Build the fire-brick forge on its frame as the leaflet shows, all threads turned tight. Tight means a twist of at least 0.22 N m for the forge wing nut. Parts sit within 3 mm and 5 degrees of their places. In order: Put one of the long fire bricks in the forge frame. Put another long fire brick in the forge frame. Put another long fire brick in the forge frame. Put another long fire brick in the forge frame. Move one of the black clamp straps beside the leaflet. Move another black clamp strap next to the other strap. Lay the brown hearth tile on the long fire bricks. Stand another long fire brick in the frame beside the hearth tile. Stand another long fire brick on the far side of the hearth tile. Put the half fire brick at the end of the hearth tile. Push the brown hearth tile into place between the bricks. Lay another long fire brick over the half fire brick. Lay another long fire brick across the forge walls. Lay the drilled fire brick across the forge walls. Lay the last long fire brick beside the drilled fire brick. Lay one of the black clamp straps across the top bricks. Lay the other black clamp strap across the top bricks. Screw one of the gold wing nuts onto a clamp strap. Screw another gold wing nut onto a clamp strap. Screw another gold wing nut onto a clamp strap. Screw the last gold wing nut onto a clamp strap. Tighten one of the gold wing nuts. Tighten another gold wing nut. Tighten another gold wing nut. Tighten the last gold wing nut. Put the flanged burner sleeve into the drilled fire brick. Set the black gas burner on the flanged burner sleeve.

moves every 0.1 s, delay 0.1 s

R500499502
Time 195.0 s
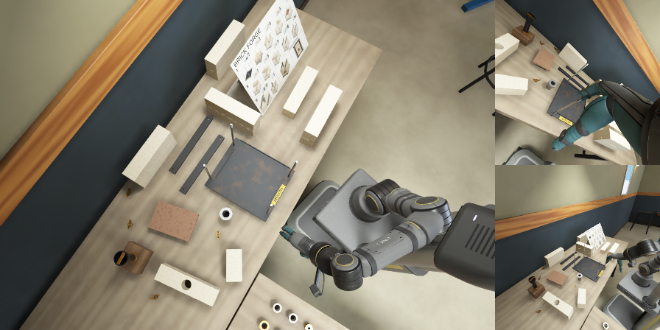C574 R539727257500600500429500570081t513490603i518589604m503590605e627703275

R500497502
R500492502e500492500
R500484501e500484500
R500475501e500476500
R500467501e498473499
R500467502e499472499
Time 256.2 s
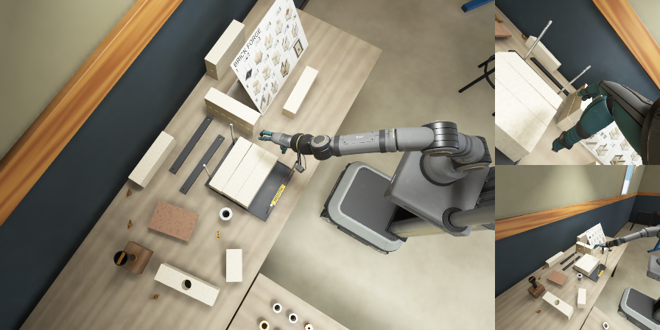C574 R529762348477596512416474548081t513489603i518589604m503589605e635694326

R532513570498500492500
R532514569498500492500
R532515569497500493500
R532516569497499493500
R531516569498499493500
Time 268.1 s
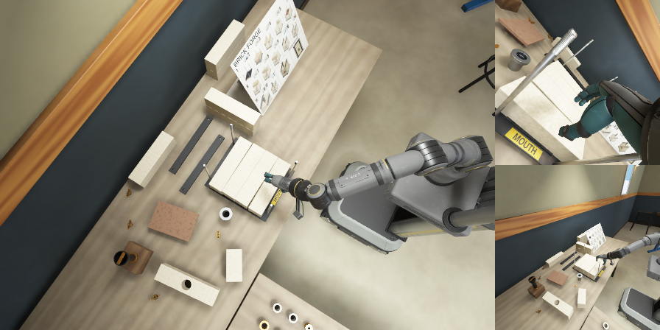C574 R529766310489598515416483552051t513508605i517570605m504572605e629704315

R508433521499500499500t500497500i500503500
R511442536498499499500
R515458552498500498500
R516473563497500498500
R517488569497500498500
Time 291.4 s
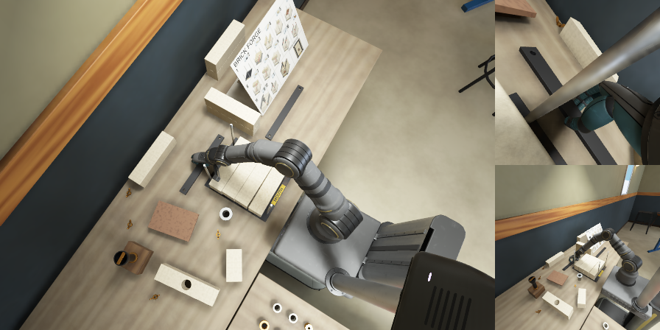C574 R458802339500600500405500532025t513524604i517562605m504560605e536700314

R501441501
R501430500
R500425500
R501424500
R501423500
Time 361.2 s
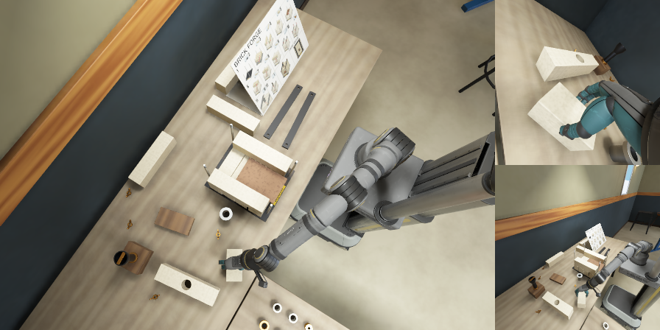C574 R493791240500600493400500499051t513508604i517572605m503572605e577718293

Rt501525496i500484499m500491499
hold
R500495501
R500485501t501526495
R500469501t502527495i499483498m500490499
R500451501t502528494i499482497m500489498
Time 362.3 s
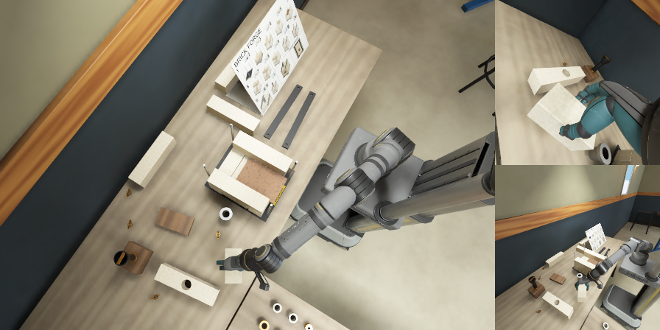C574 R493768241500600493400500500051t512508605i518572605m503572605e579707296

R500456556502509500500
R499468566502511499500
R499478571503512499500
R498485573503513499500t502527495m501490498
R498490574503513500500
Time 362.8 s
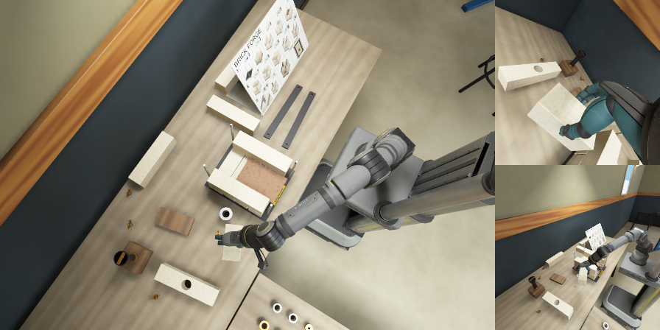C574 R492751262499600495401500512051t513508605i518572605m503572605e585692306

R498494575502513500500
R499496575502513499500
R499498575502513499500
R499498575503513499500
R498499575503513499500
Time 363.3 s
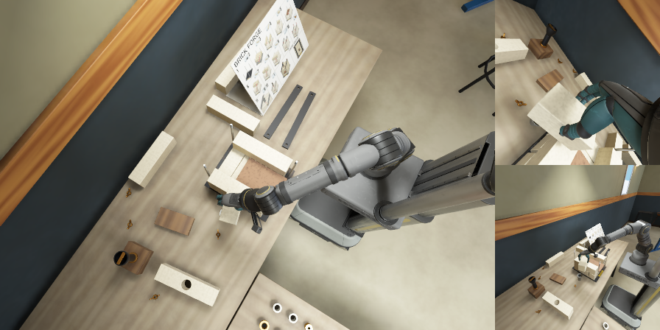C574 R492748291499600498404500529051t513508605i518572605m504572605e590684315

R498499575503513499500
R497500574503513499500
R496500573502512499500
R494502564502510499500
R492507551501508499500
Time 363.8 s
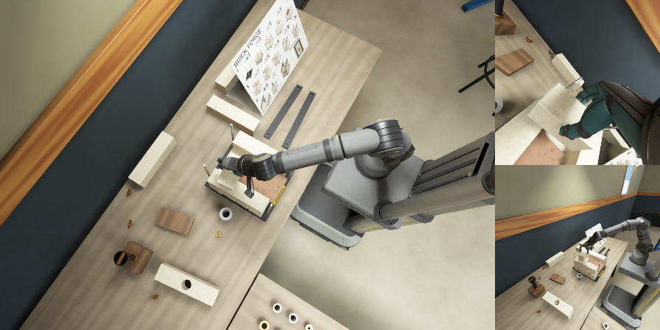C574 R491749318501600502410500544051t513508605i518572605m504572605e590681322

R492509533
R494507518
hold
hold
hold
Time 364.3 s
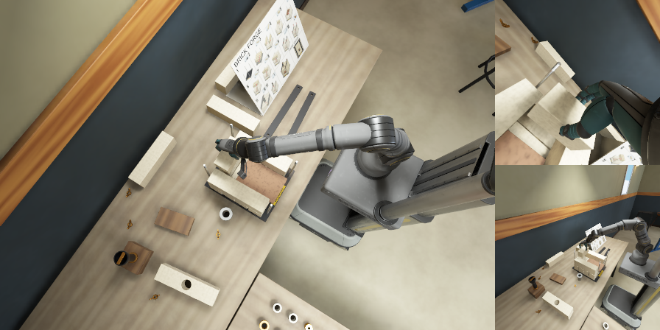C574 R489751334502600503414500552051t513508605i518572605m504572605e587683325

hold
R500499500501501500500
R499499500
R499502500
R500505501
R500507501
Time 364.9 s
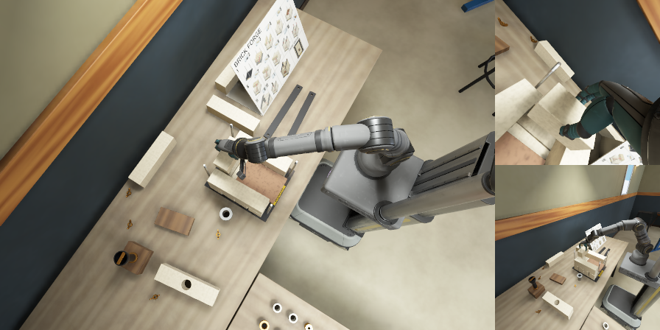C574 R488752334502600504415500552051t513508605i518572605m504572605e587683324

R501508501t503526495i500484498m499491499
R500506500
R499504499
R499503499
R499502499
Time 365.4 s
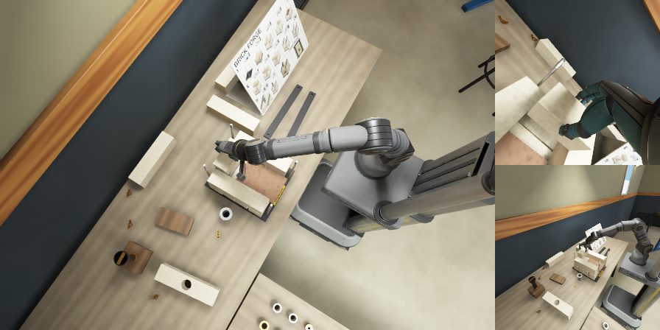C574 R488755334502600504415500552051t514508605i518572605m503572605e586684324

R500503500
R501505501t501525495
R502507502499500501500
R502510503498500502500
R503514505495500503500
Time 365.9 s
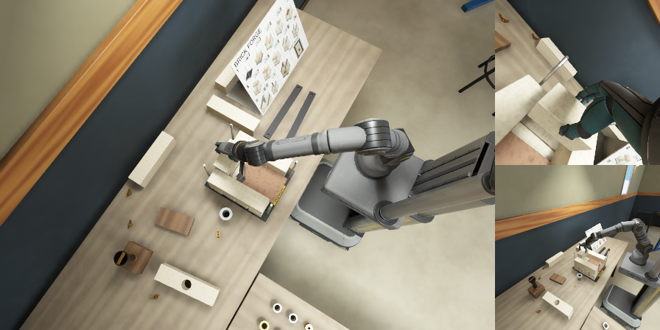C574 R488757334502600504415499552051t513508604i518572605m503572605e585685323

R504518507493500504500
R503522506493500504500
R502523505495500503500t501524496i499485499m501491499
R501522503
R501519502
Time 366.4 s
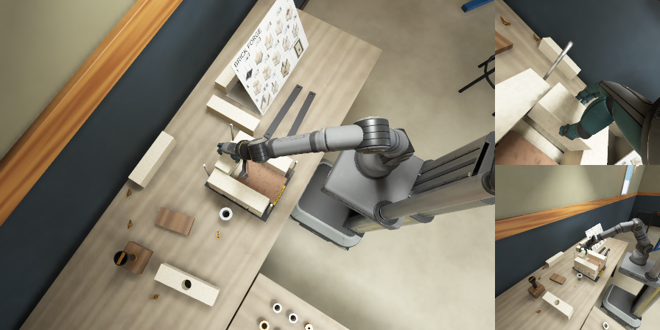C574 R489766335497600496415499552051t513508604i518572605m503572606e585685325

R501515501
R501511501t502525495i500484498
R501506501
hold
hold
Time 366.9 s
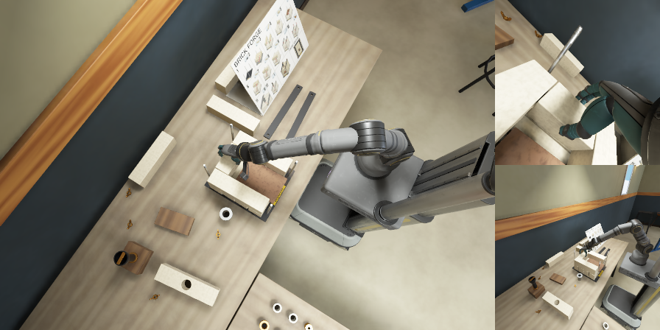C574 R489771335497600496415499552051t513508604i518572605m504572606e583686324

hold
R500501501t501520498i499488499m500493499
Rt500507500i500496500m500498500
Rt500499500i500501500m500501500
Rt500499500m500502500
Rt500499500i500502500m500502500
Rt500499500i500502500m500503500
Rt500494500i500506500m500505500
Rt500491500i500508500m500508500
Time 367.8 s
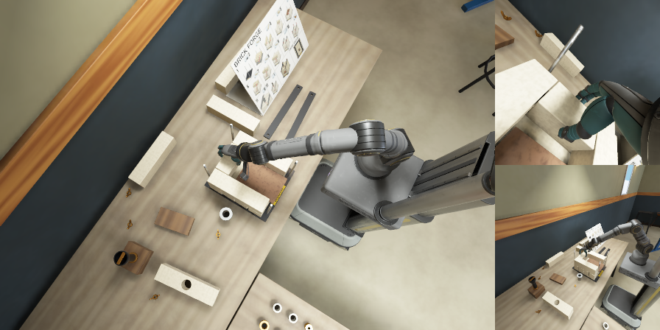C574 R489771335497600496415499552057t513505604i518574605m504575606e583687323

Rt500493500i500505500m500505500
Rt500497500m500502500
Ri499500500
Rt500501500
R500497501
R500485501
R503473500
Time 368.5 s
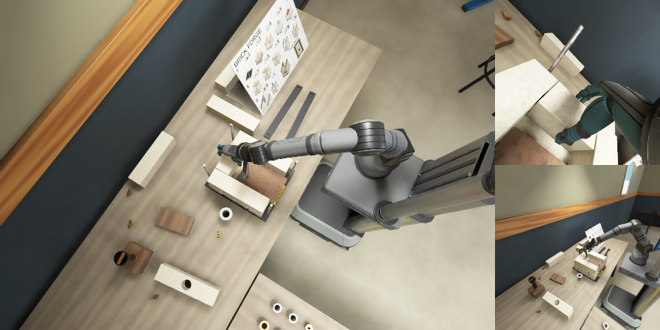C574 R489771335497600496415499552071t513498604i518581605m504581606e583687323

R518472492501500502500
R534480481503500504500
R549494472505500505500
R555504468506500505500
R558512467506500505500
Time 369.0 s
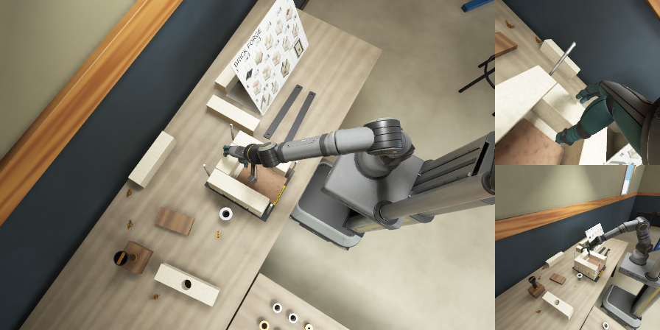C574 R496763330493600498415495552070t513498604i517581605m504581606e592680321

R558515467506500506500e538488488
R558518467506500506500
R557519467505500506500
R554523469505500506500
R548526473505500505500
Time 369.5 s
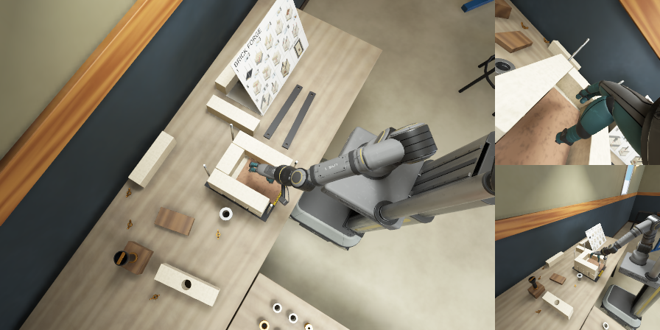C574 R517768318486599506416485552070t513498604i517581605m504581606e607676316

R531530483504500504500
R515530492
R503523499
R500513502
hold
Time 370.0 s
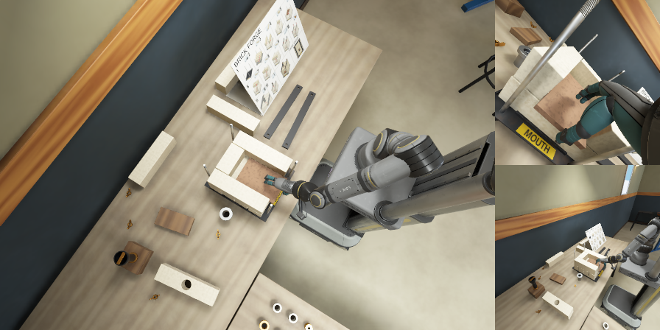C574 R531780310480597512417477550070t513498604i517581605m504581606e609678308

hold
hold
R495499504
R491499508
R487499510
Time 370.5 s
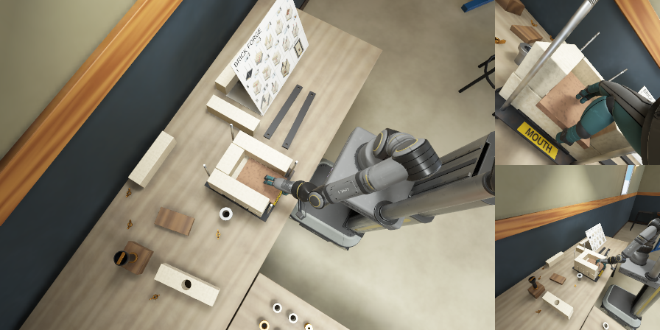C574 R530781310481597512417477550070t513498604i517581605m504581606e608679307

R487499510
R488500508
R489500508
Rt500503501
hold
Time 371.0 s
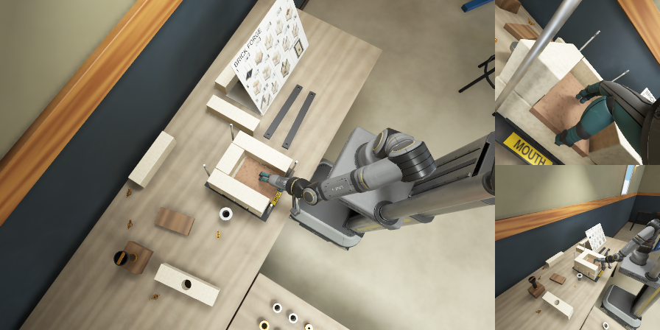C574 R526781313481597512417477550073t513496604i517581605m504581606e606680306

Rt500504501
hold
Rt500504500
hold
R499499501
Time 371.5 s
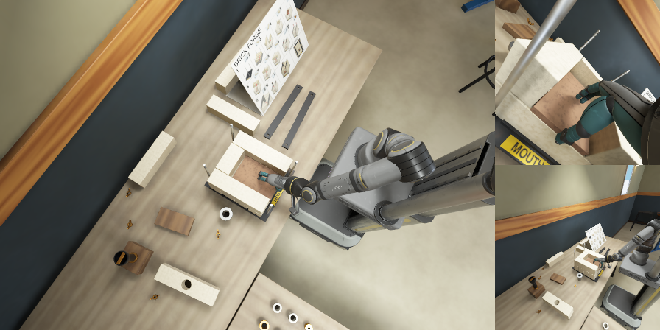C574 R525781314481597512417477550070t513498605i517581605m504581606e605680306

R498499502
R497499502
R497500503
Rt500501500
hold
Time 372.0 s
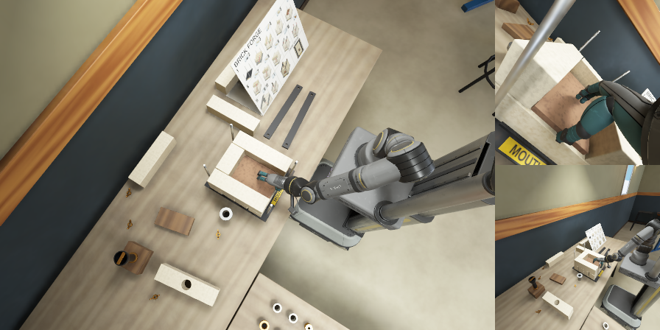C574 R524781314481597512417477550069t513499604i517581605m504581606e605680306

hold
Rt500501501
hold
Rt500500501
hold
R503500499
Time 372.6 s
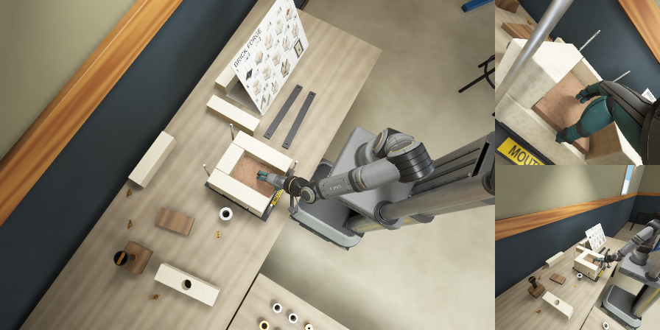C574 R524781314481597512417477550070t513499605i517581605m504581606e605681305

R507501497t501500499
R508503496
R507504497t500499499
R503505499
R502505501
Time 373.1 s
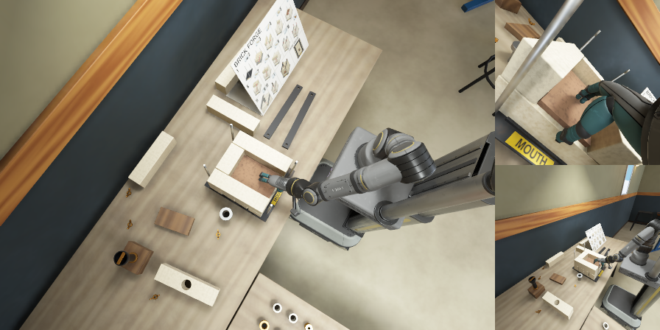C574 R526782313481597512417477550070t513499604i517581605m504581606e606680305

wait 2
Rm500499500
hold
Rm500498500
hold
R500502501
R500503501m499497500
R501503500
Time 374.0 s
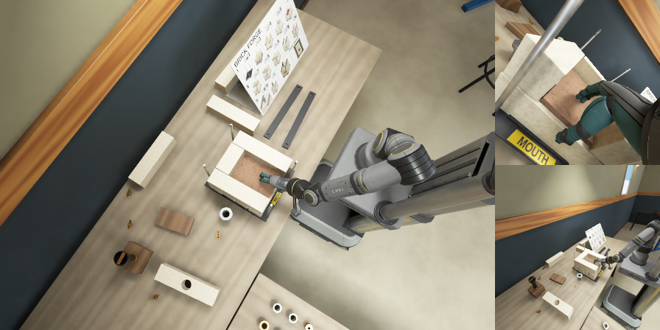C574 R527783313480597512417477550070t513498604i517581605m504582605e606681304

R501503500
R502503500
R502503500m500496501
R502502500i501499500m500495501
hold
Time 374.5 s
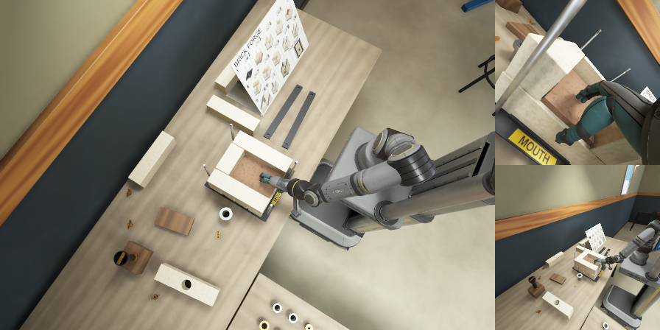C574 R527784312480597513417476550071t513498604i517581605m503583605e606681304

Rm500494501
Rm501493501
hold
Rm501492501
hold
R501503500i499499500
R502503500i499500500m500492500
hold
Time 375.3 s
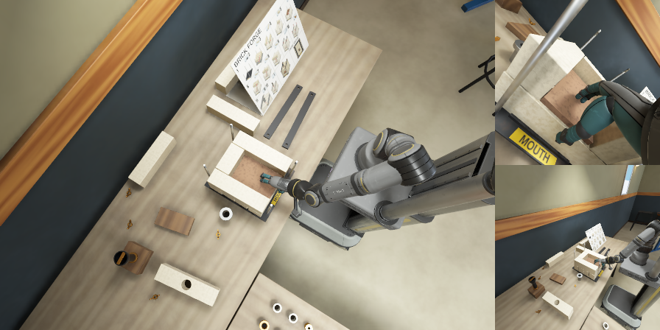C574 R527783312480597513417476550070t513498604i518580605m504582605e606681304

Rm500491500
R501500501m500491501
R501496501m500491501
R501492501m500491501
R501489501
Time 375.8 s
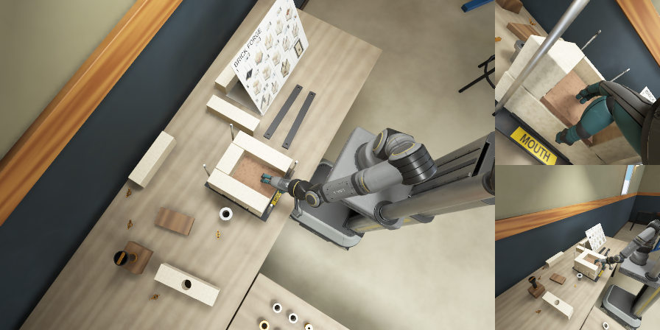C574 R528783312480597512417476550068t513498604i517581605m504578605e606681304

R501490501499501499500m500501500
Rm500506500
hold
Rm500504499
hold
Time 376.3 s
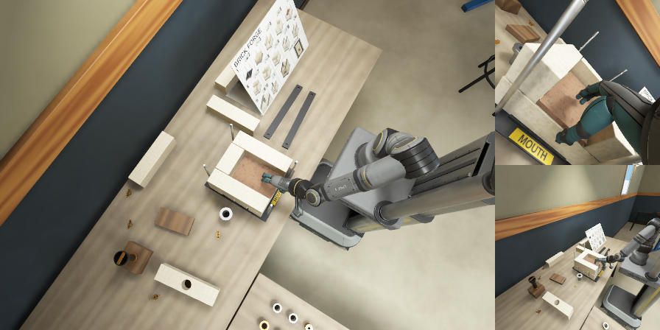C574 R528780312481597512417478551069t513498604i517581605m504579606e607679308

Rm500501500
R500492502t500495500i500505500m500506500
R499478504500502500500t500491499i500508499m500510500
R494465514500507499500m500508500
R484458528500514497500i500504499
R476458541500521496500
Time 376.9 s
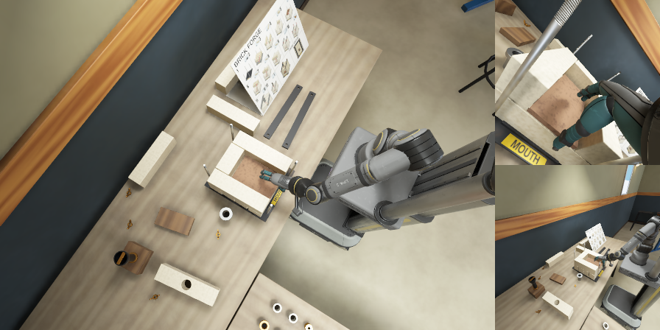C574 R527773314482598512419478554081t513490603i517588604m503589605e609676312

R470460548500524495500
R468463551500525495500
R468464552500525495500
R467465552500525495500
R467465552499525495500
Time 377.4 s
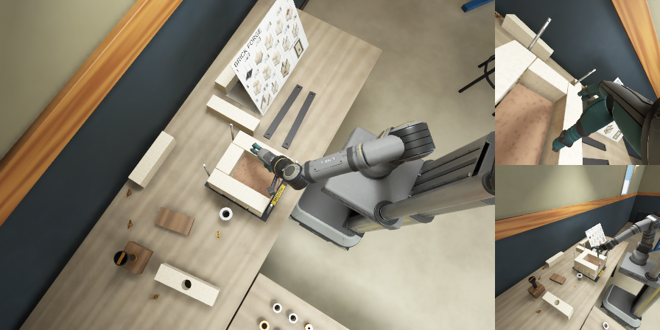C574 R516758333493598516439483578081t513490603i518590604m503589605e605676317

R467466552499525495500
R468467552498525495500
R471470548499523496500
R475474541499519497500
R481481529499513498500
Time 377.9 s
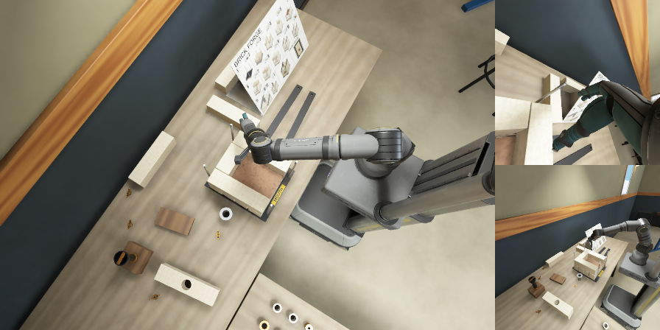C574 R504745353506599515468488594081t513490603i518590604m503589605e591683317

R489489517499508499500
hold
R499498503500501500500
hold
hold
B501500500
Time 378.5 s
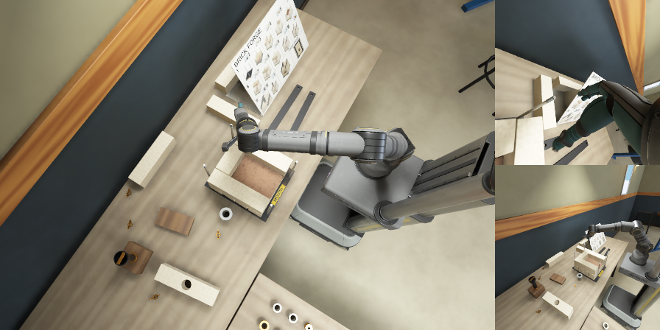C574 R500741358508599513477489597081t513490603i518590604m503589605e583688319

B510501500
B524503500
R498501503 B540505500
B548506500
B547506500
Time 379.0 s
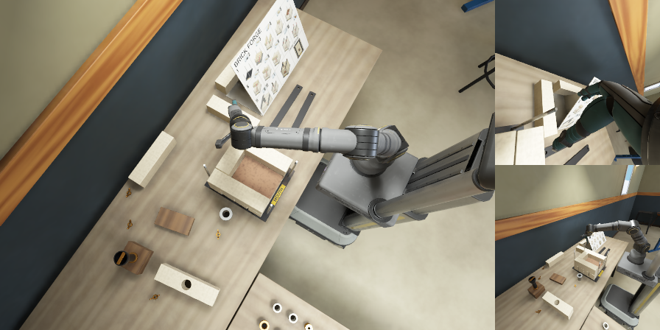C574 R493741361508599514477489597081t513490603i518590604m503589605e575688322

B536504500
B519502500
hold
hold
hold
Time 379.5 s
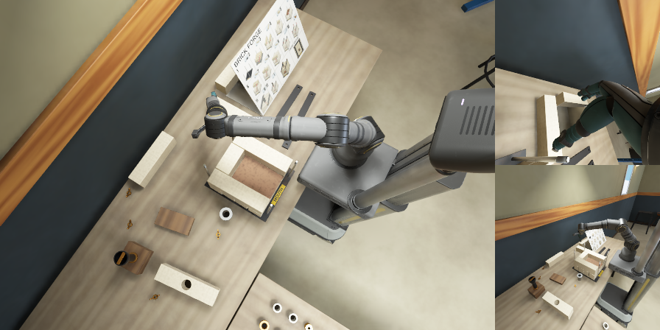C574 R478741368509599513477489597081t513490603i518590604m503589605e561687329

hold
hold
hold
R502504504499505499500
R503509507499511498500
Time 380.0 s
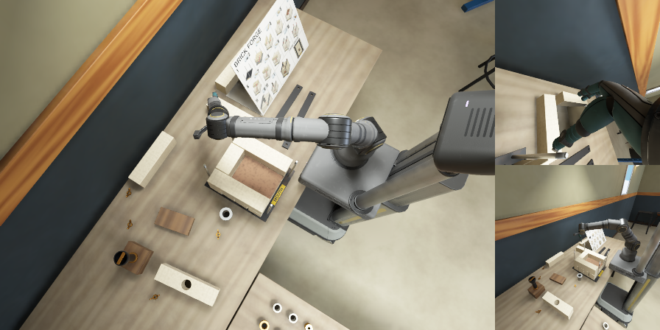C574 R479741368508599513477489597081t513490603i518590604m503589605e561687329

R505519514498517497500
R507528520497520497500
R510536525497522497500
R512541529497523497500
R513545531497524497500
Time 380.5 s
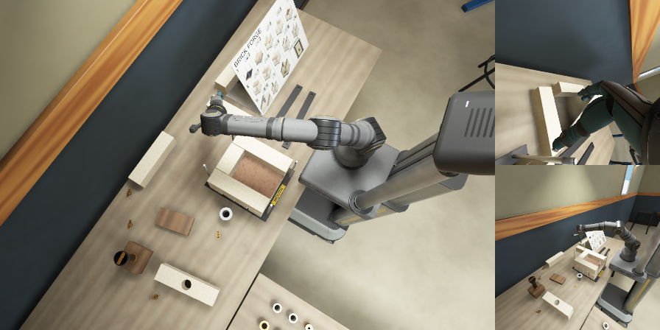C574 R481747372513599509494491599081t513490603i518590604m503589605e555693330

R513547532496524497500
R513548532496524497500
R513548531496524498500
R513549529496523498500
R512548526495522498500
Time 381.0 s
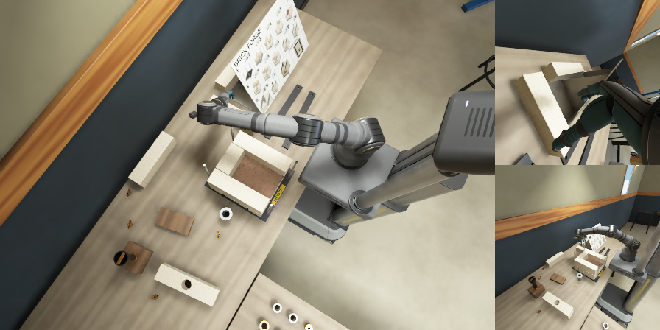C574 R486767384519598498529496596081t513490603i518590604m503589605e545704337

R509545519496518499500
R505538512497513499500
R502526505498508500500
hold
hold
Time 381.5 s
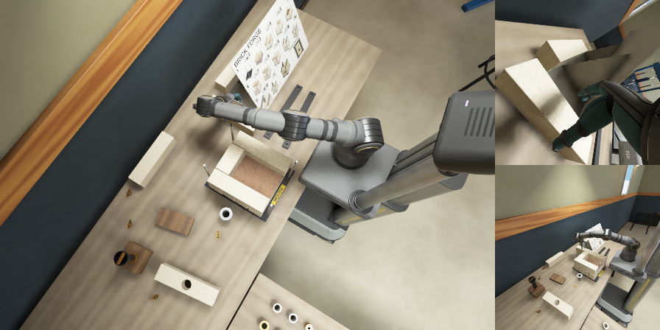C574 R489784391520597489551500586081t513490603i518590604m503589605e540716345

hold
hold
R501506500t500502501i500498501m500497500
R501512500t500508501i500492501m500492500
R501516500t500511501i500489501m500488500
